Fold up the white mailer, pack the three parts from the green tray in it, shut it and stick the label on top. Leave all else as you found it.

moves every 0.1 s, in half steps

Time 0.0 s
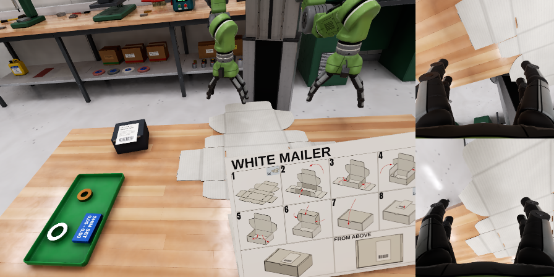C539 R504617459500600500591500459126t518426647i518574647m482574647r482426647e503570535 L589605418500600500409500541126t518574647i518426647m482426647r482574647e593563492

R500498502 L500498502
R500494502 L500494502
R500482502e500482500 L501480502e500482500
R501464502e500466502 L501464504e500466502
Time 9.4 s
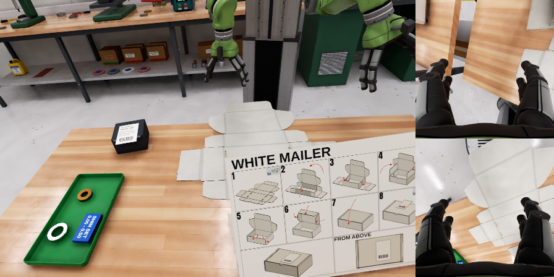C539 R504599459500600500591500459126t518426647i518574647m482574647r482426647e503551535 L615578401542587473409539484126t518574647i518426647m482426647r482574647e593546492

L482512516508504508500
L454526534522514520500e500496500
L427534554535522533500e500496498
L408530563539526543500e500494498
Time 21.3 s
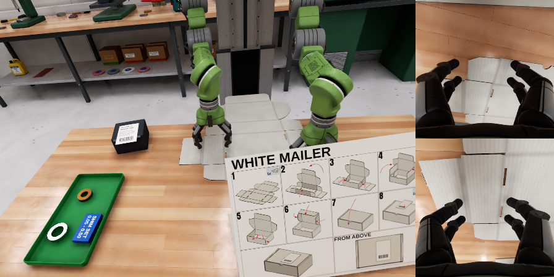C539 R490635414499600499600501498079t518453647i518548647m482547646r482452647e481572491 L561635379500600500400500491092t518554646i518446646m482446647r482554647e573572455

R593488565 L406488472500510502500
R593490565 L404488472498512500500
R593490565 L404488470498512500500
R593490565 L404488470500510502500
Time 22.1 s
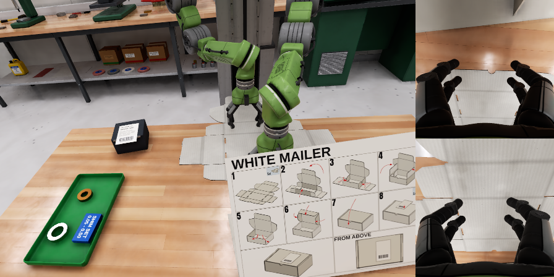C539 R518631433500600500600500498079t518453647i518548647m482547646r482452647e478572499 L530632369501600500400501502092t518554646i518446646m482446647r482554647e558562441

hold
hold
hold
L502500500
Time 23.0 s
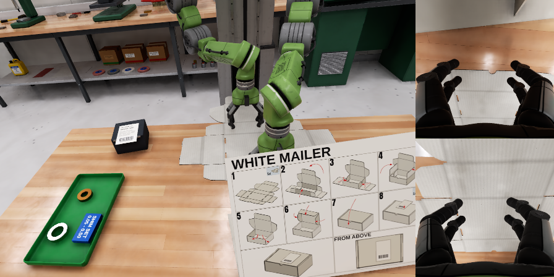C539 R519633432500600500600500497079t518453647i518548647m482547646r482452647e479573498 L531632369500600500400500502092t518554646i518446646m482446647r482554647e559563441

R503544462500502500500
R502544484
R500536498
R500528502
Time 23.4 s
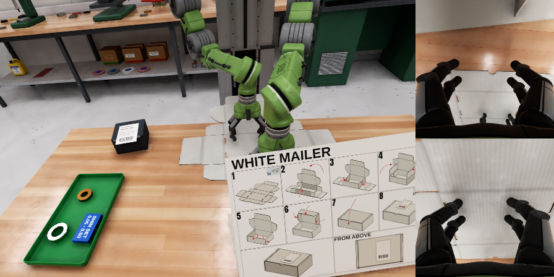C539 R519642426500600501600500497079t518453647i518548647m482547646r482452647e482576493 L531632369500600500400500502092t518554646i518446646m482446647r482554647e559563441

R500522502
R500518502
R500518502m500501500
Rr500502501
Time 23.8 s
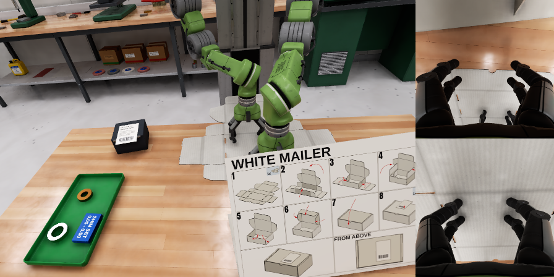C539 R519643426501600500600499496078t518452647i518547646m482546646r482451646e482576493 L531632370500600499400500502092t518554646i518446646m482446647r482554647e559562441

hold
Rm500502501
Rm500503501 L500500500
Ri500502501r500503502
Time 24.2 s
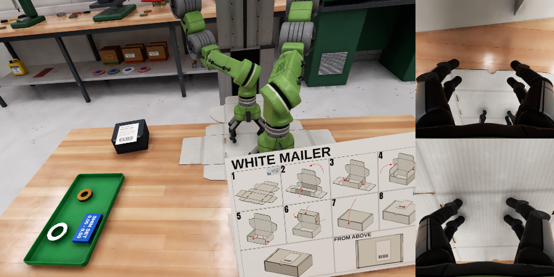C539 R519643426501600500600499496078t518452647i518547646m482546646r482451646e482576493 L531632370500600500400500502092t518554646i518446646m482446647r482554647e559562441

Rr500504502
Rt500500499 L499500498
Rm500504501
Ri500502501 L500500498
Rr500505501
Rm500504500
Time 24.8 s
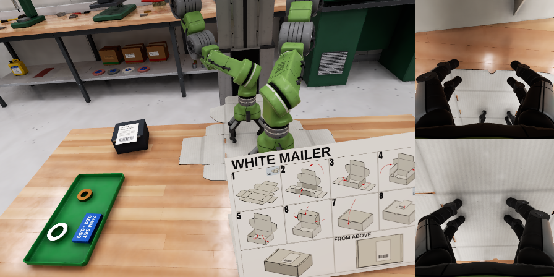C539 R519643426501600499600499496079t518452646i518547647m482546647r482451646e482576493 L531632369500600500400500502092t518554646i518446646m482446647r482554647e558562441

Ri500503500 L501516494500498502500
R500522502t500500501m500505500 L501544488500494502500
R500524502 L501558488502494500500
Ri500503501r500505502 L500552492500496500500
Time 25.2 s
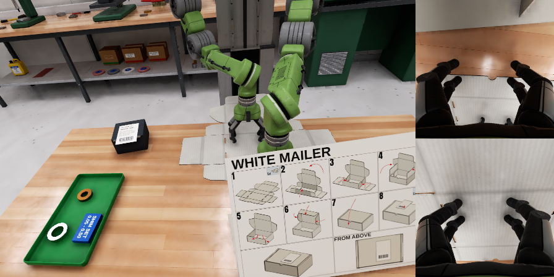C539 R519643426500600499600499496079t518452647i518547646m482547647r482451646e482576493 L531640368500600500400500499092t518554646i518446646m482446647r482554647e558561438

R498526501r500506502 L500536500
Rm500505500 L502518509500498502500
L503506513
Rm500505500r500506502 L501502513500498500500
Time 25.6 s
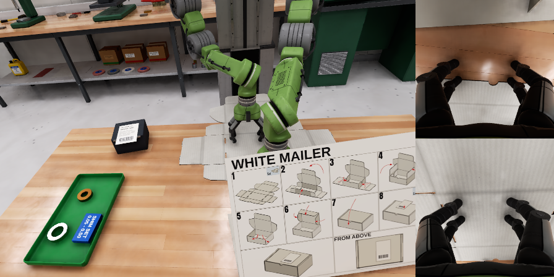C539 R519643426500600499600500496079t518452647i518547646m482548647r482451646e482576493 L531644369499600499400499498092t518554646i518446646m482446647r482554647e558563439

L500502516501498494500
Rr500507502 L498498516503496488500
L498496516503500486500
L497494514502508490500
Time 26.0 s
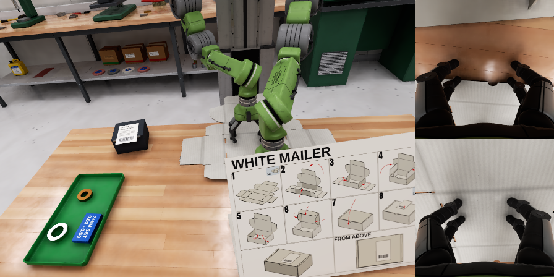C539 R520643425500600499600500496080t518452647i518549646m482551646r482452646e482576493 L531643370506600498400506500092t518554646i518446646m482445647r482554647e556563440

Rm500500501r500507502 L497494514507512496500
L499492512517512504500
Rm500499501 L500488515523510508500
Rm500498501 L501480521521506505500
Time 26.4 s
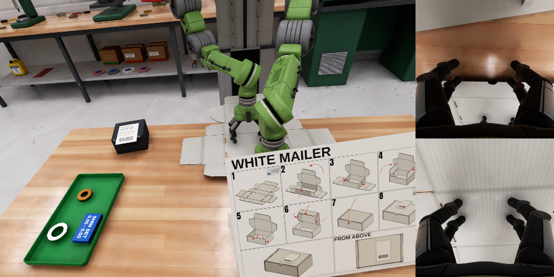C539 R520643425500600499600500496081t518452647i518549646m482551647r482452646e482576493 L530640370504600505400504506092t518554646i518446646m482445647r482554647e556559436

Ri500500501m500497500 L500470531512502503500
Rm500496500 L502464540497500503500
L503462554489500503500
Rm500495500 L504466567487502503500
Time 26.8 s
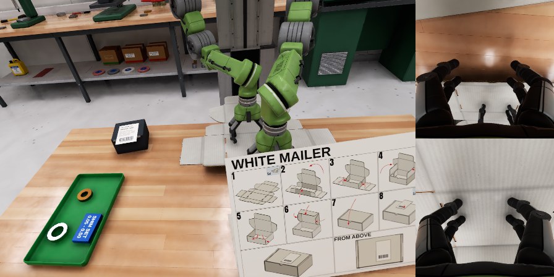C539 R520643425500600499600500496081t518452647i518549646m482550647r482452646e482576493 L530631376501600504400501503092t518554646i518446646m482445647r482553647e559564444

Ri500499502 L508480574491502502500
R496526507 L517500579498500500500
L524516576502500499500
Ri500499501m500500501 L524522568
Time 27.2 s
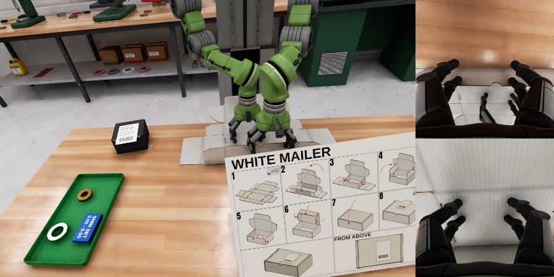C539 R520643425500600499600500496080t518452647i518549647m482546647r482452647e482576493 L533628389499600498400499502092t518554646i518446646m482446647r482557646e565572461

Rm500501500 L524528560
Ri500498501 L525544556r500497500
Rr500507501 L520542542r500496500
Rm500502500 L511526521m500498499r500496500
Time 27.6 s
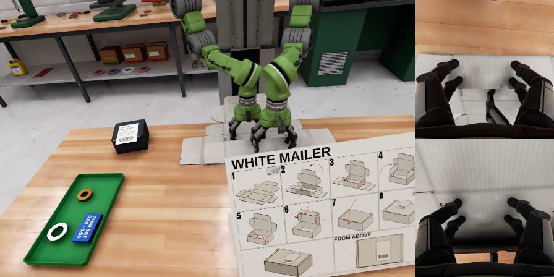C539 R520643425500600499600500496081t518452647i518549647m482547647r482452647e482576493 L537634400499600498400499503092t518554646i518446646m482449647r482558646e569576471

Ri500497501m500501500 Lm500496500
Lm500495500r500493501
hold
Ri500496501 Lm500494500r500492501
hold
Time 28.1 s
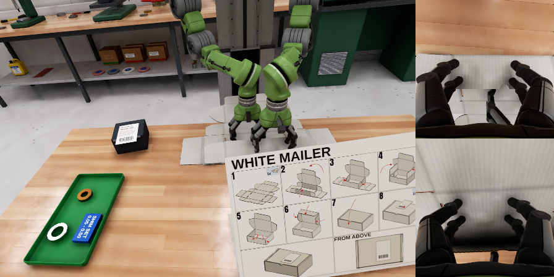C539 R520643425501600499600499496081t518452647i518549647m482547647r482452646e482576493 L537634401499600498400499503092t518554646i518446646m482448646r482558645e569576471

Ri500495501 L510498502t500494500i500506500m500505500r500490501
L516466487504496499500t500490500m500506500r500486501
Rr500507502 L521446474502490500500t500496500i500506500r500492501
Ri500495501 L521446466500482500500t500499500i500506500m500505500r500494500
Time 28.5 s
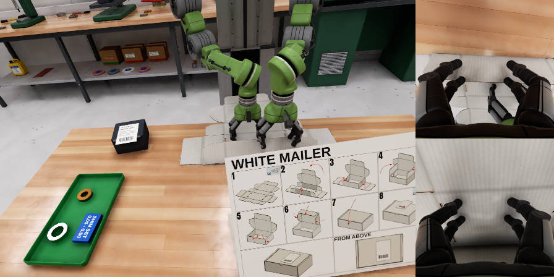C539 R520643425500600499600500496080t518452647i518549646m482547647r482452646e482576493 L541626397499600500400499497080t518547647i518452646m482454646r482547646e569574469

Ri500495501 L522468468500476498500t500501500r500497500
Ri500495501 L524486469500470500500t500499500
R497514512504492501500t500505500i500493501m500495500r500508501 L526496469500466500500t500497500
R500492523504478501500t500511500i500488500m500489500r500512500 L528500472500464500500t500499500i500503500m500503500r500497500
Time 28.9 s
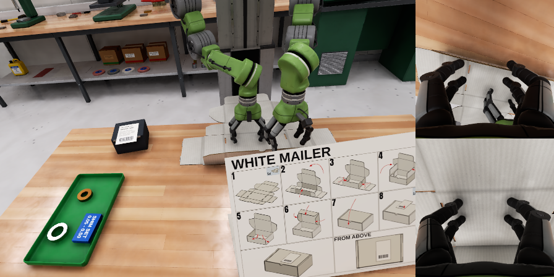C539 R520643426500600500600500500076t518454647i518547647m482545647r482454647e482576493 L546623391500600500403499475075t518547647i518455646m482456646r482545646e569572464

R500482525502468500500t500511500i500488500m500488500 L527500474500464500500t500493500i500511500m500511500r500488500
R497482512500464500500t500510500i500489500m500488500r500511500 L527498476500464500500t500499500i500502500m500501500r500498500
R495492505500462500500t500511500i500489500m500489500r500511500 L526498480500464500500t500499500i500498500m500497500r500502500
R494498500500462500500t500504499i500493499m500494499r500507499 L526500478498464500500t500501500r500506500
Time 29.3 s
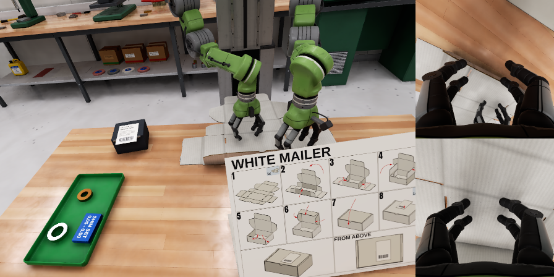C539 R519641428500600500597500524051t518466647i518534647m482533647r482466647e481575495 L551623386499600500412499453068t518544647i518460646m482459646r482540646e570571460

R493500496500462500500t500514497i500479495m500480495r500521495 L527502476499464498500
R493500496500462500500t500503500i500497500m500498500r500503500 L527500476500464498500
R493500496500464500500t500509498i500489498m500489498r500511498 L527500476500464500500
R492500498500464500500t500497501i500506502m500507502r500493502 L527500476498464500500
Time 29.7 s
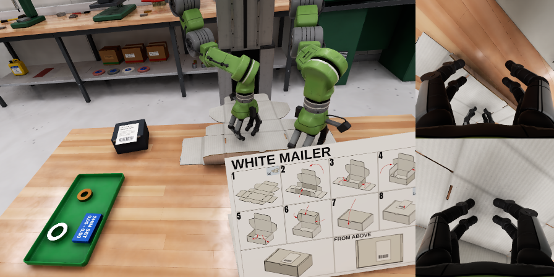C539 R517641427500600500585500552029t518476645i518522645m482521645r482479645e481574495 L558624380500600500430500428072t518544647i518457646m482456646r482544646e572570455

R492500498500462500500 L526500478498466500500
R492500498500462500500 L526500478500466500500
R492500498500464500500m500503501 L527500476500464500500
R492500498500464500500 L526502478500464500500
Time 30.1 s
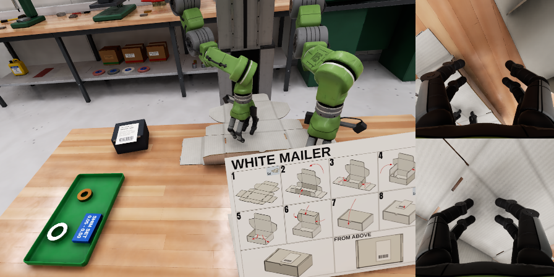C539 R516641427500600500567500574038t518473646i518527646m482528646r482473646e481573495 L563624374500600500452500412072t518544647i518456646m482456646r482544646e573569451

R492500498500464500500 L525508482498464500500
R492500498500462500500 L524516485498464500500
R493500496500462500500 L523524491498464500500
R494500490500464500500 L519534497500464500500
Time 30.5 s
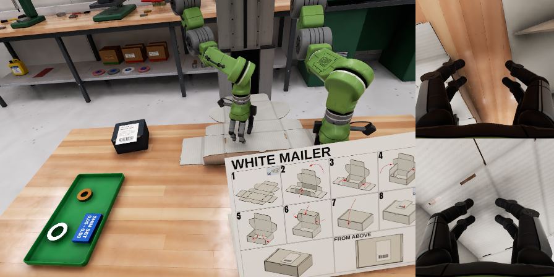C539 R514641425500600501544499590038t518473646i518527646m482528647r482472646e481573495 L568628371500600500477500403072t518544647i518456646m482456646r482544646e575570448

R495500480498464500500 L519538499500464500500
R498500468498462500500 L521542499500466500500
R498502460500464500500 L516532500498474500500
R499502454500464500500 L508516502498486500500
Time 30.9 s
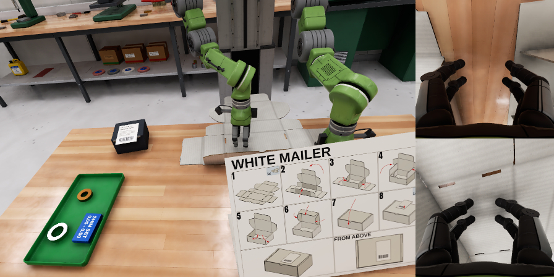C539 R514641418500600500518500598038t518473646i518527646m482528647r482472646e483572490 L572636370500600500498500400072t518544647i518456646m482456646r482544646e576571448

R499504456500468500500
R499508465500476502500
R498514477498484501500
R499520487498492500500
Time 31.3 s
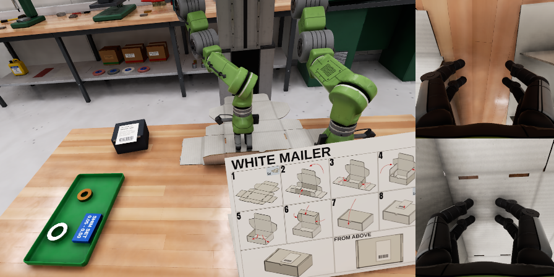C539 R513643411500600500502500600038t518473646i518527646m482529646r482473646e486572483 L572636370500600499499499400072t518544647i518456646m482456646r482544646e577572448

R499518496 L499506522
R500516500 L500520558
Ri500500501r500498501 L502524573t500498500i500503500m500503500r500497500
Rt500499501m500497501 L503514563t500492500i500511500m500511500r500489500
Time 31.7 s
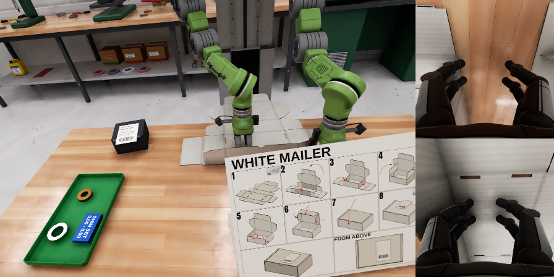C539 R513643410500600500501500600039t518473646i518528646m482530646r482474646e486572481 L572639382500600499499499400070t518543647i518458646m482458646r482543646e577576457

Rt500498501m500496501r500497501 L498504549t500484498i500522497m500522497r500478497
L490502547t500474495i500536491m500535491r500464491
L482502547t500480496i500525494m500525494r500475494
Rm500495501r500496502 L475500543t500508502i500487503m500485503r500513503
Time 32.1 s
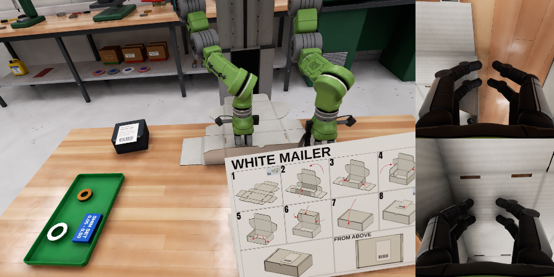C539 R513643410500600500501500600038t518473647i518528646m482530646r482474646e486572481 L570639392500600499499499400014t518519643i518489640m482489640r482512640e577580468

L466500537t500514504i500479506m500474507r500521506
L462502530t500513503m500470506
Rt500498500m500494500r500496501 L460500521t500501500i500495501m500485502r500504501
Rr500495501 L460500513t500498500
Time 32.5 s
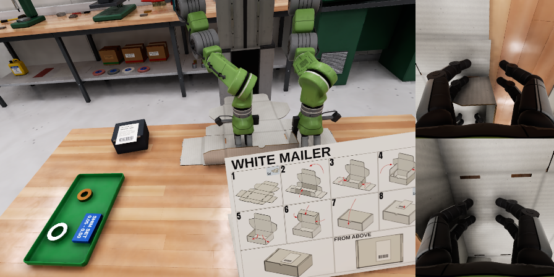C539 R514643410500600500501500600039t518472647i518527647m482529647r482473647e486572481 L562639398500600499499499400049t518533646i518468646m482459648r482532647e576581473

Rt500498500 L464500505t500495500i500504500m500506499r500496500
Rm500494500 L469500500m500511499
Rr500495501 L474500498t500495500i500505500m500511499r500495500
Rm500494500 L480500497i500504499m500504499r500495499
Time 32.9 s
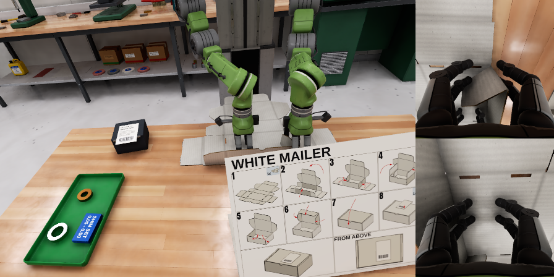C539 R514643410500600500501500600040t518471647i518527646m482528647r482473646e486572481 L555639398500600499499499400039t518527647i518472647m482468647r482528647e574581473

Rt500501500 L483500496t500489497i500515496m500513497r500484496
Ri500502501 L485502494t500481493i500528490m500526491r500471489
Rm500494500 L485502494t500482493i500526490m500526491r500471489
L484500496t500480491i500528486m500531486r500465482
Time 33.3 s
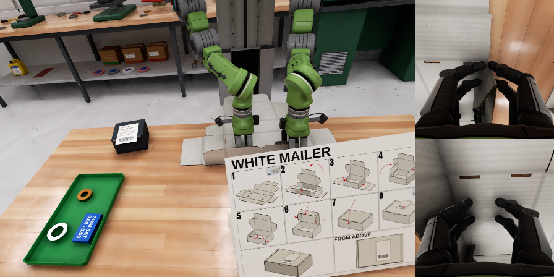C539 R514643410500600500501500600039t518472647i518527646m482528647r482473646e486572481 L553639396501600499499499400000t519511641i518497638m482489640r482515643e573581471

Rr500495502 L484498498t500487494i500516492m500520491r500471484
Ri500502501 L482496500t500483493i500517493m500518492r500468483
L482496500t499483493i500517492m500517493r500468483
R499516504500500500500r500495502 L484496498m500518492
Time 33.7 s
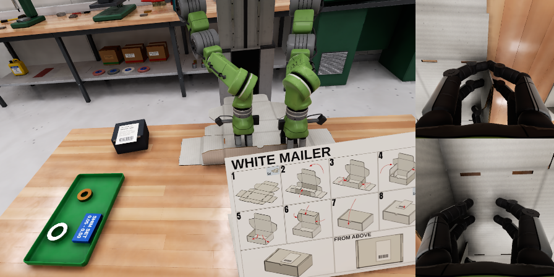C539 R513643410500600500501500600039t518472647i518528646m482525646r482472647e486572481 L551639395501600499500499400000t519508642i518499639m482494640r482511644e572580470

Rm500498500 L488498497t499483491i500518489r500469481
Rm500499500 L489500495m500519490r500469480
Rm500501500
L492500498
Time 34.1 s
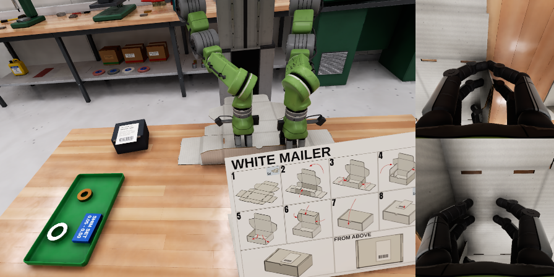C539 R513643409500600499501501600040t518472647i518528646m482524646r482472647e486572481 L551639394501600499499499400000t519508643i518499639m482493640r482510644e572580469

Rm500502500
Rm500503500
Rm500504501
hold
Rm500503501
Ri500500501m500504501
Rr500496501 Lt500487492i500514492m500515492r500474484
Rm500505501 Lt500505501i500493503m500496502r500496497
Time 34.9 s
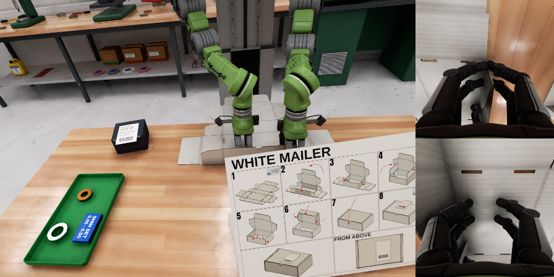C539 R513643409500600499501501600040t518472647i518528646m482526646r482472647e486572481 L550639394500600499499499400000t519509643i518499639m482493640r482510644e572580468

Lt500526504i500466508m500472507r500524503
Rm500505501 Lt499532505i500459508m500463507r500534503
Rm500505501 Lt499533503i500462505m500462504r500537502
Rm500505501 Lt500516500i500480500m500475499r500520500
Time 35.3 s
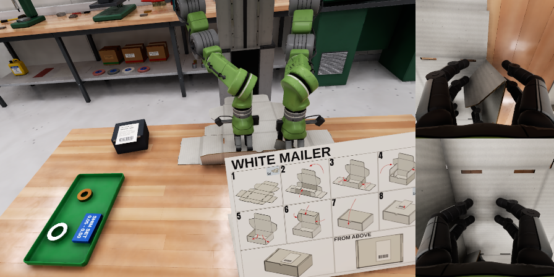C539 R513643409500600500501500600040t518472647i518528646m482527646r482472646e486572481 L550639394500600499499499400065t518542647i518461647m482457647r482543647e572580468

Rm500505501 Lm500492499r500506499
Rm500505501 Lm500501500
Rm500505501 Li500499500m500505500
Ri500499501
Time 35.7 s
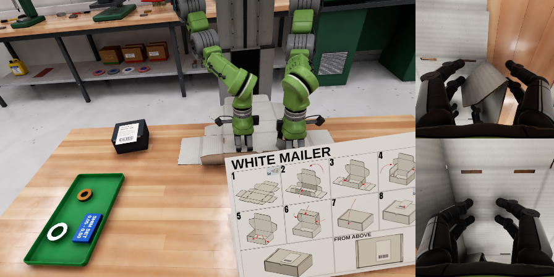C539 R513643409500600500501500600040t518472647i518528646m482527646r482472646e486572481 L550639394500600499499499400073t519545647i518456646m482454646r482545646e572580468

Rm500505501r500497501 Lm500504500
hold
Rm500505501 L500480498m500503500
Ri500499502r500498502 L501446496
